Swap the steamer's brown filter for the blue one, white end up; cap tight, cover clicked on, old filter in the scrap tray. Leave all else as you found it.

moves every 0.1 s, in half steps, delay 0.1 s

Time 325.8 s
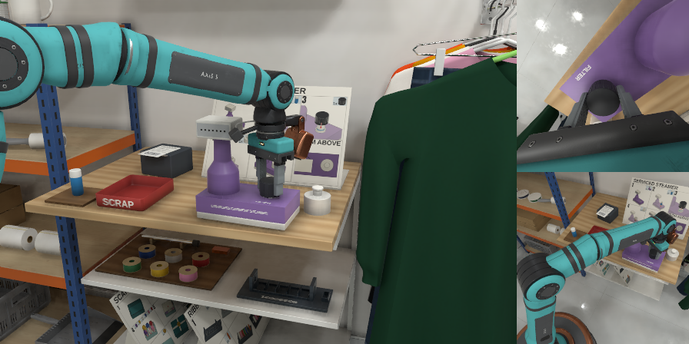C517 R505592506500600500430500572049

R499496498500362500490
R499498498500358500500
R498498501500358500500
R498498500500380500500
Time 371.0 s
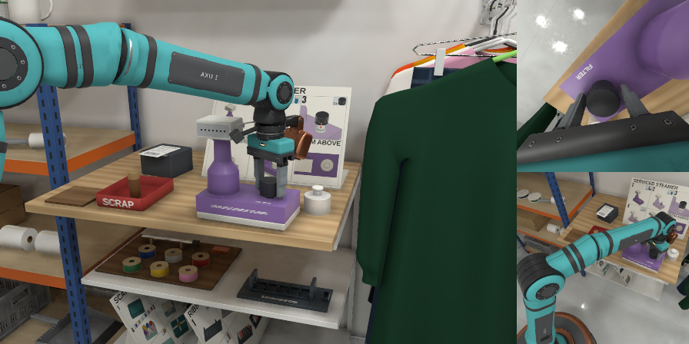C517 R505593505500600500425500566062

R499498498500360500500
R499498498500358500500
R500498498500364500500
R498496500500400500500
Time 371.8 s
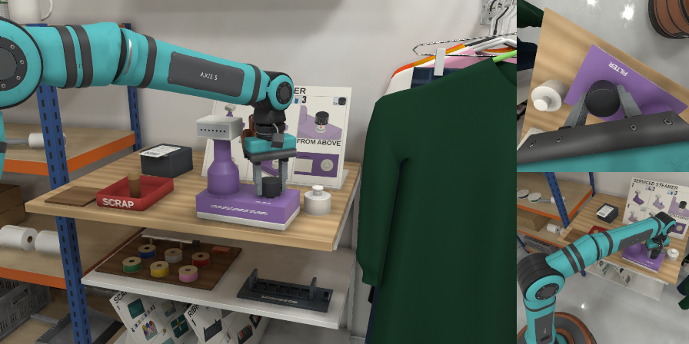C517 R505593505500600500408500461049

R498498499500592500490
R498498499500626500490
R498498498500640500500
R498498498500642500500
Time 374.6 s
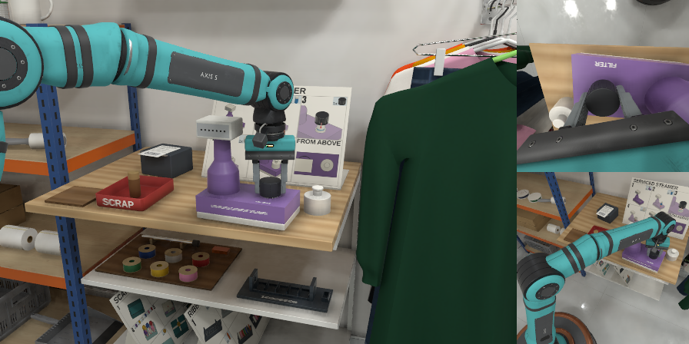C517 R505593506500600500403500526049

R499498498500626500500
R499498498500586500500
R499496499500546500513
hold
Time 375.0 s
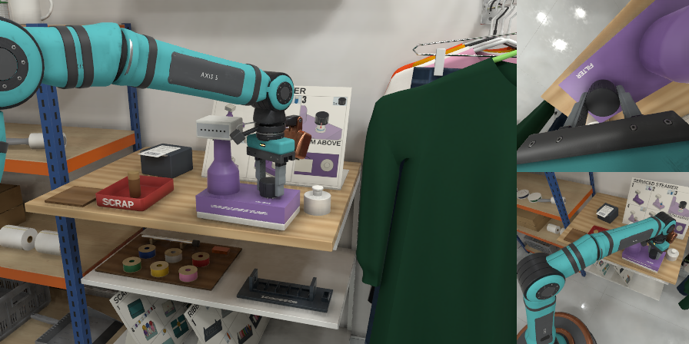C517 R505593505500600500438500579050

hold
hold
R498498499500478500500
R498498499500436500500
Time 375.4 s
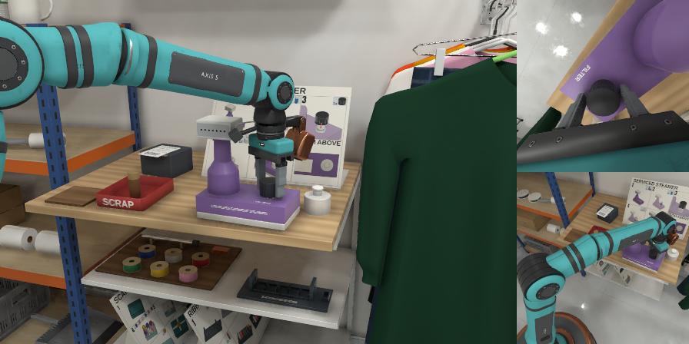C517 R505593505500600500442500581062

R498498499502396501500
R499498499501370501500
R499498498500360500500
R497498499502356499500
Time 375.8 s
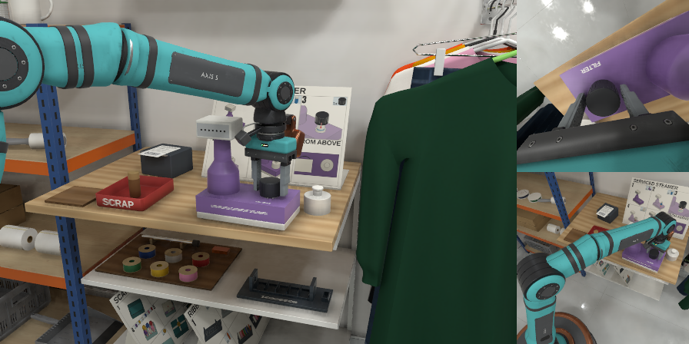C517 R505593505500600500407500538062

R498498499502358499500
R498496498500392500500
R500496500500436500500
hold
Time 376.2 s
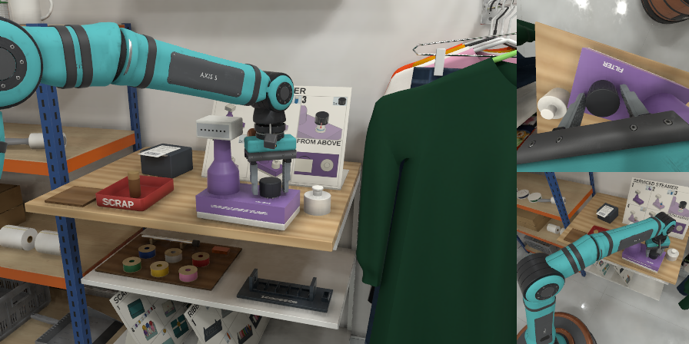C517 R505593505500600500405500468062

R498498499
hold
hold
R498498499500500500460
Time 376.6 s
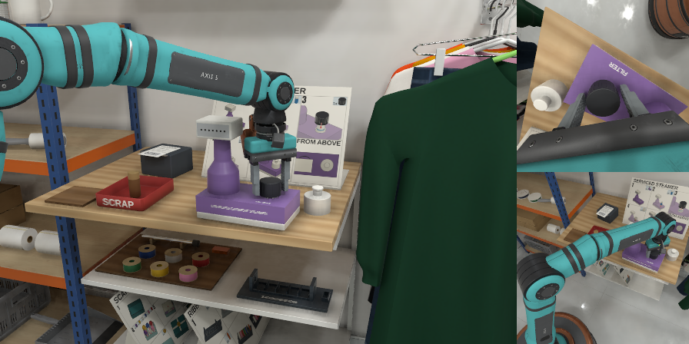C517 R505593505500600500408500461062

R498498499500508500460
R498498499500548500460
R498498499500592500490
R498498499500624500490
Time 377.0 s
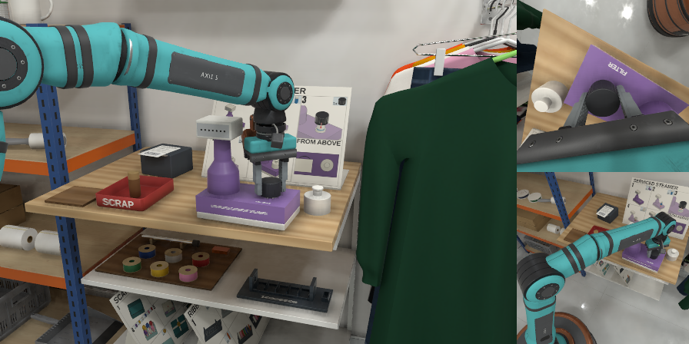C517 R505593505500600500404500474049

R498498500500638500490
R498496500500642500500
R500496498500642500500
R499496498500620500500
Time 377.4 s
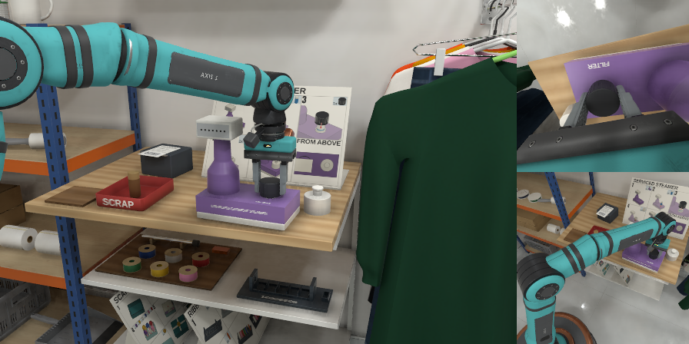C517 R505593505500600500412500547049

R499496498500580500500
R499496499500540500513
hold
hold
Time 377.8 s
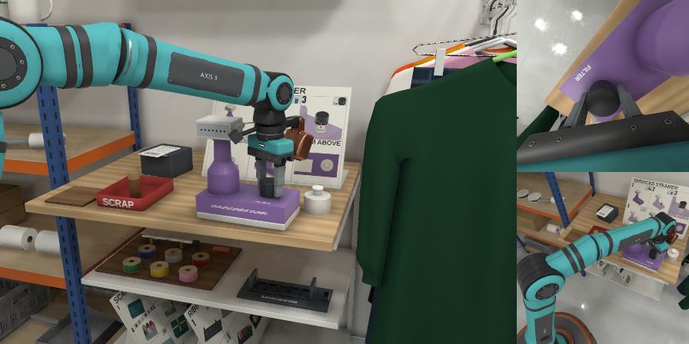C517 R505593505500600500441500581062

hold
R498498499500476500500
R498498499500434500500
R498498499500392500500
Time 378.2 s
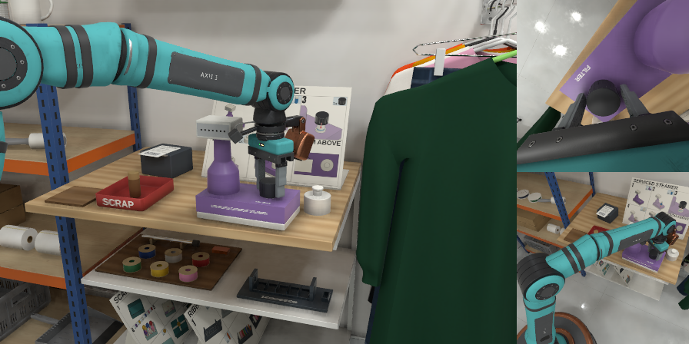C517 R505593505500600500436500577062

R499498499500368500500
R500498500500360500500
R500496500500356500500
R498496501500360500500
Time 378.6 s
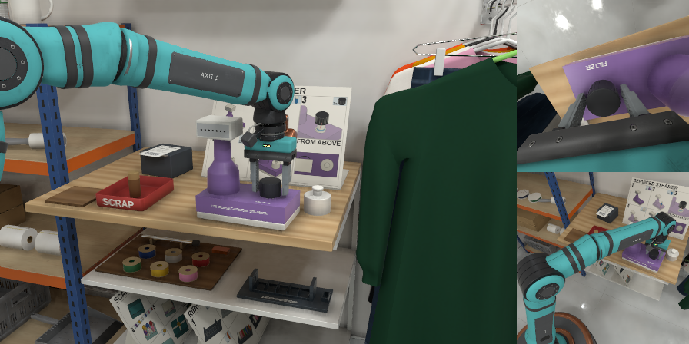C517 R505593505500600500401500517062

R498496498500394500500
R498498498500436500460
R498498499500472500460
R498498499500496500460
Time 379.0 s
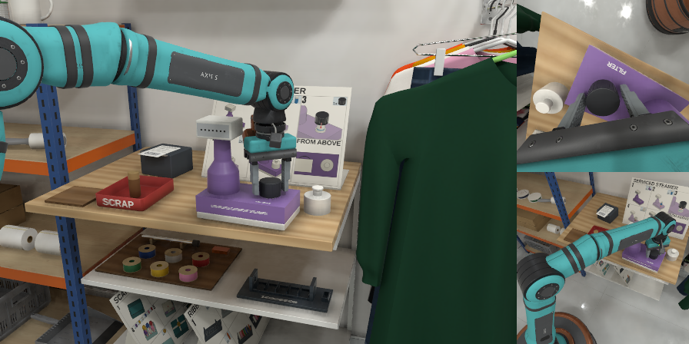C517 R505593505500600500408500462049

R498498499500542500490
R498498499500588500490
R498498499500624500490
R498498500500638500500
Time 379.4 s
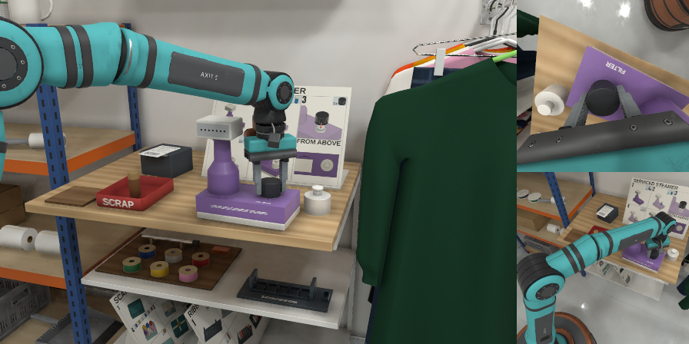C517 R505593505500600500401500487049

R498498500500642500500
R498498500500644500500
R500498500500626500500
R500498500500586500500
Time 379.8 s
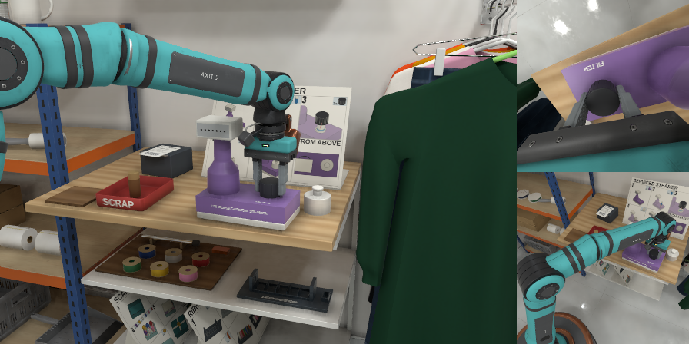C517 R505593505500600500421500562049

R499498499500544500513
R498498499500518500500
R498498499
hold
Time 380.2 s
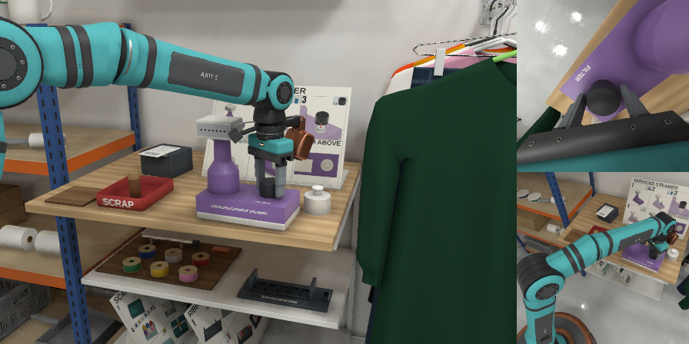C517 R505593505500600500442500581062

R498496499500480500500
R498496499500436500500
R498498499501396498500
R499498499501370499500
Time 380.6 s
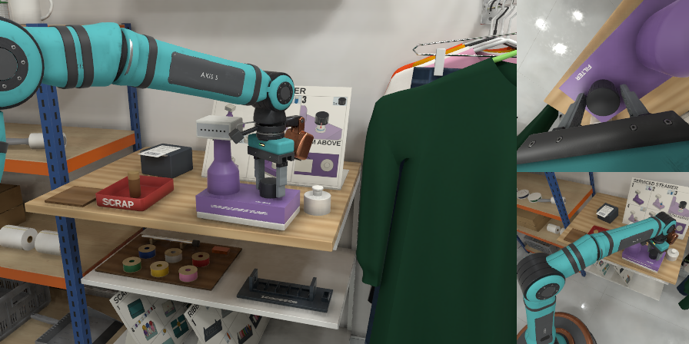C517 R505593505500600500428500569062

R499498498500360500500
R499496498500356500500
R500498500500358500500
R498496500500390500500
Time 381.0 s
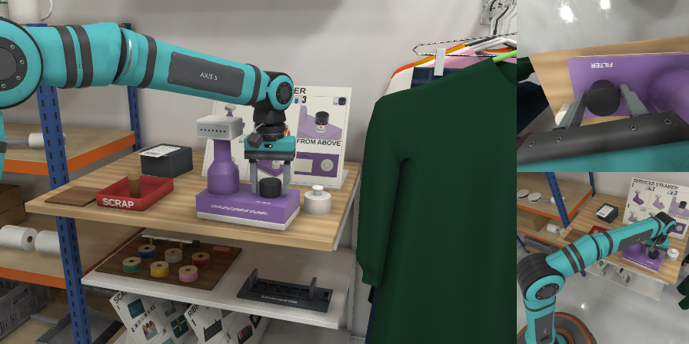C517 R505593505500600500400500499062

R498498500500432500460
R498498499500470500460
R498498499500492500460
R498498499500534500490
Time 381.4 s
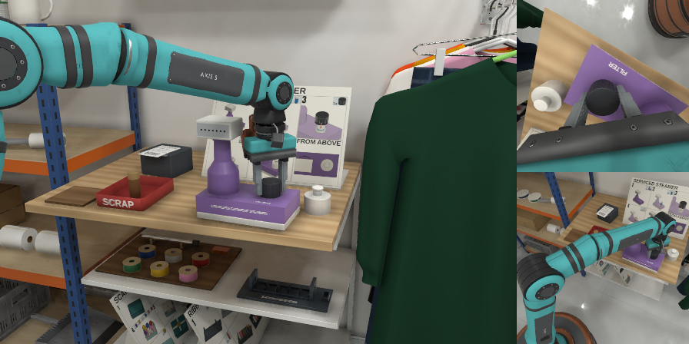C517 R505593505500600500408500461049

R498498499500580500490
R499498497500618500490
R499498498500636500500
R498498498500642500500
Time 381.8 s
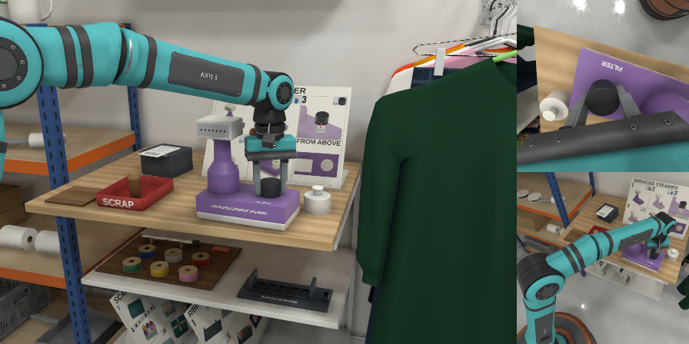C517 R505593505500600500400500503049

R498498498500644500500
R497496499500630500500
R499496498500590500500
R499496498500548500500
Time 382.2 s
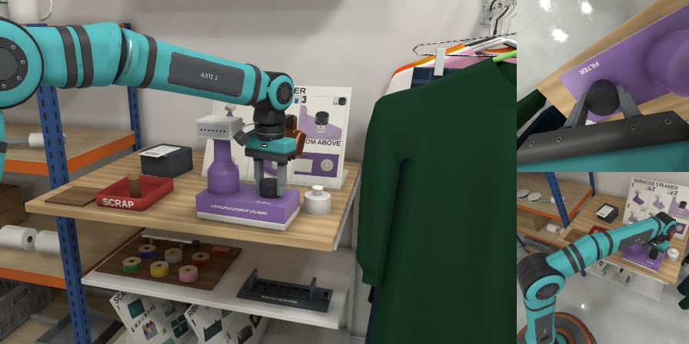C517 R505593505500600500430500571049

hold
hold
hold
R498496499500500500514
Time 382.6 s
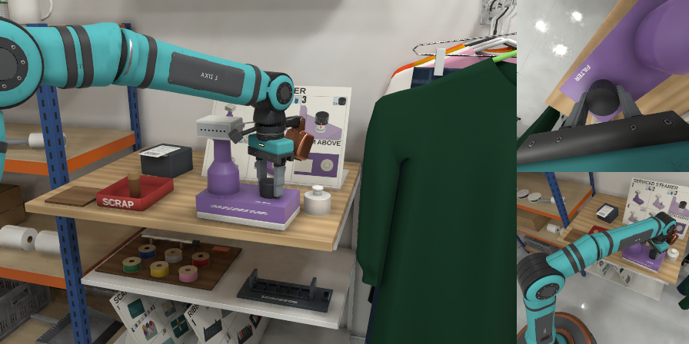C517 R505593505500600500440500580048

hold
hold
hold
hold
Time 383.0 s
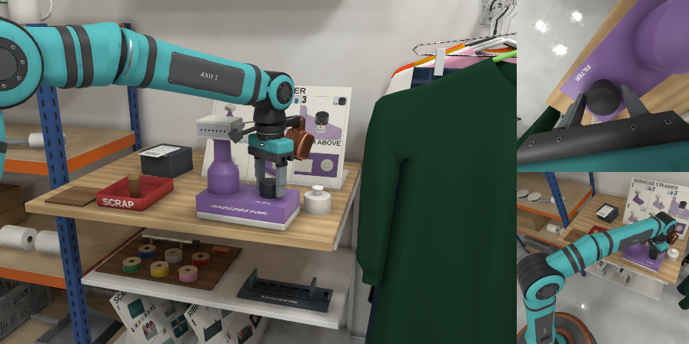C517 R505593505500600500440500580062

R498498499500468500500
R498498499500426500500
R498498499500388500500
R499498499500368500500
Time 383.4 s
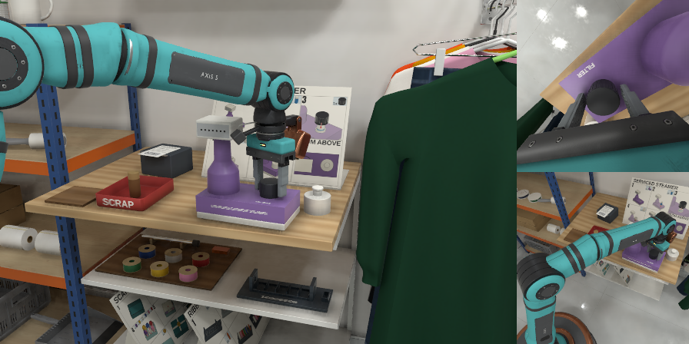C517 R505593505500600500418500558063

R499498498500360500500
R497498499500358500500
R498496498500366500500
R498496500500404500500
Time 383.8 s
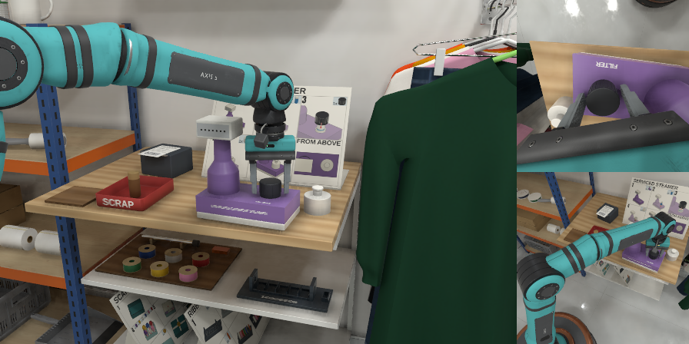C517 R505593505500600500401500483063

R500496500502444500460
R500498500502478501460
R499498497500504500460
R499498497500550500490
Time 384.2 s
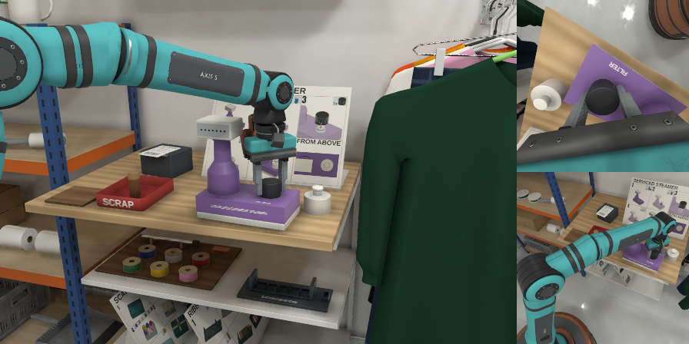C517 R505593506500600500408500461049

R498498499500596500490
R498498499500628500490
R498498498500640500500
R498498498500642500500
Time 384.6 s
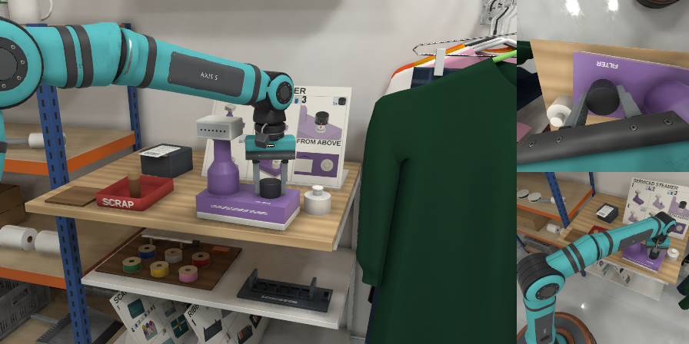C517 R505593505500600500402500520049

R498498498500644500500
R499498498500618500500
R499498498500576500513
R499498499500538500500
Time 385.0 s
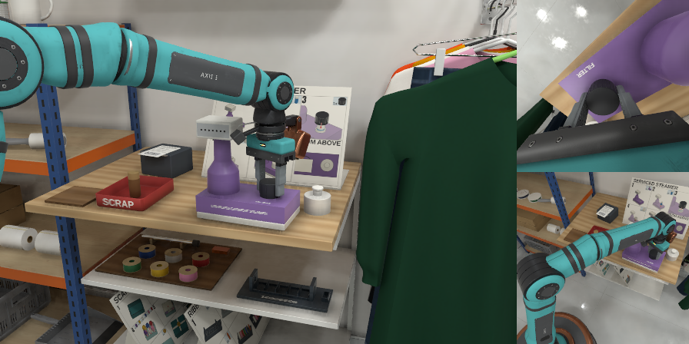C517 R505593505500600500437500577052

hold
hold
hold
R498496499500472500500
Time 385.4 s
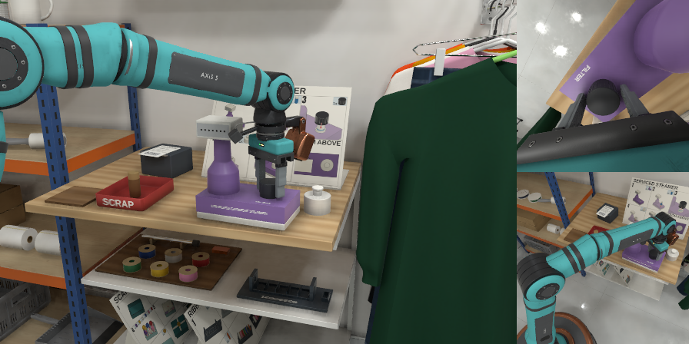C517 R505593505500600500442500581062

R498496499500428500500
R498496499500388500500
R499498499500366500500
R499498498500358500500
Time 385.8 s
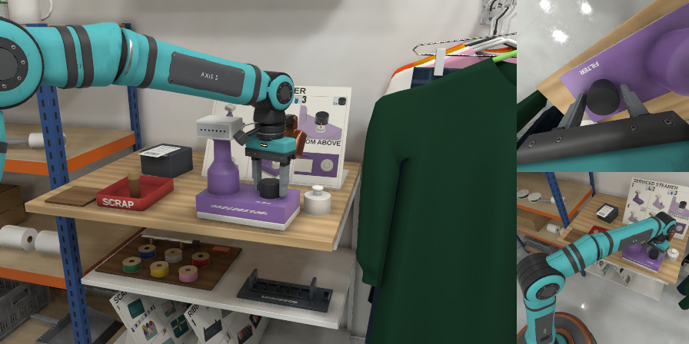C517 R505593505500600500410500544062

R497498499500356500500
R498498499500362500500
R498496500500398500500
R500496500500440500460
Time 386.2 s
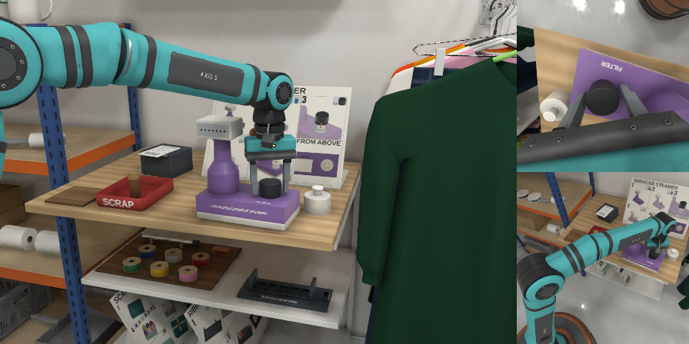C517 R505593505500600500405500470062

R500496500502476501460
R498498499502500501460
R498498499500544500490
R498498499500590500490
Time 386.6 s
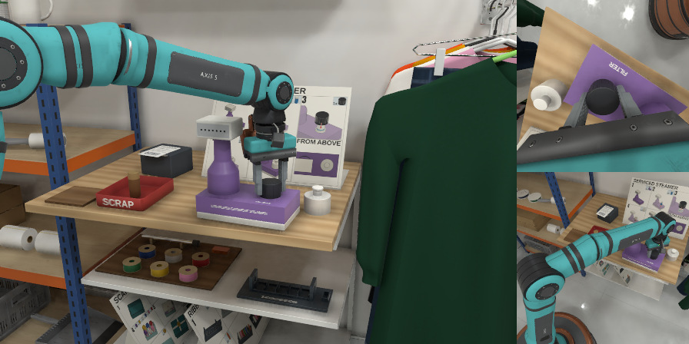C517 R505593505500600500406500466049

R498498499500624500490
R498498498502638500500
R498498498500618500500
R498498498500588500500
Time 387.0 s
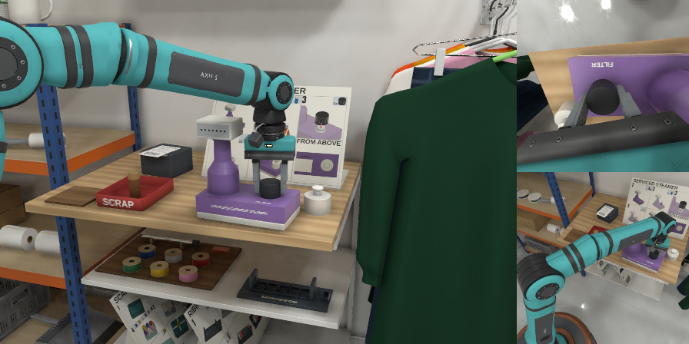C517 R505593505500600500406500534049

R497498499500552500500
hold
hold
hold
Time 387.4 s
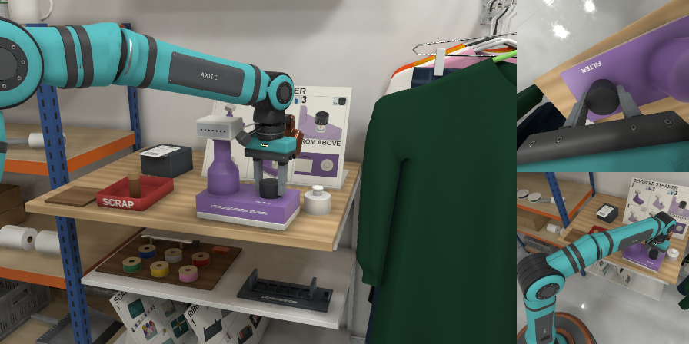C517 R505593505500600500415500553049

hold
R499498498500506500500
R499498498500510500500
R499498498500510500500
hold
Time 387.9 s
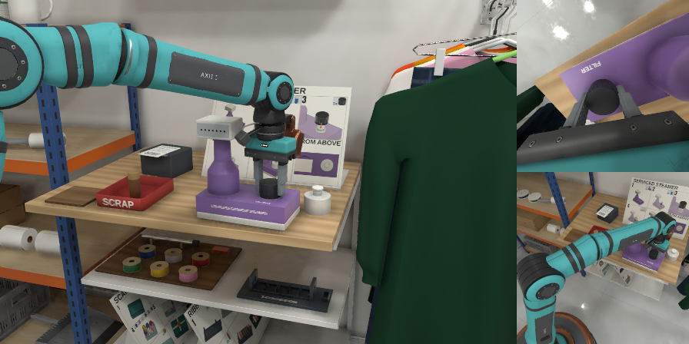C517 R505593505500600500416500554049

hold
hold
R499498498502514499500
R499498498502520499500
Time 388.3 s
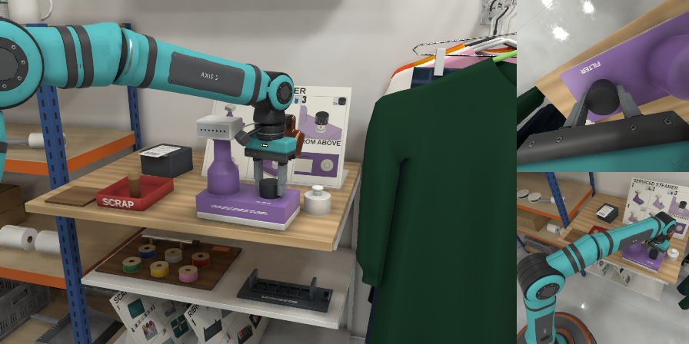C517 R505593505500600500417500556049

R499498498500520500500
R500498500500514500500
R500498500
hold
